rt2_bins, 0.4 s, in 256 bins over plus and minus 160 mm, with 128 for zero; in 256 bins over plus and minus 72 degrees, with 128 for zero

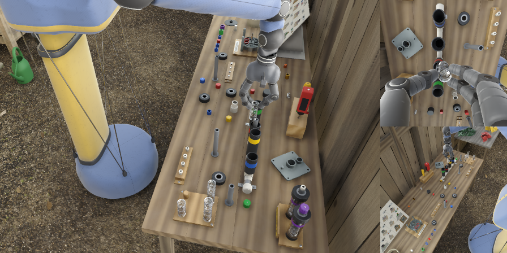R 816 -417 260, -3 0 -100, -100 8 3, 18, tips 0 -21 176, 15 20 178, -15 18 177. Base. Camera 721 -1337 1019, -11 70 -70, 99 16 0

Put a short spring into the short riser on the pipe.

0 141 145 120 128 128 131 250 128 128 128 128 128 128 128 128 128 128 128 128
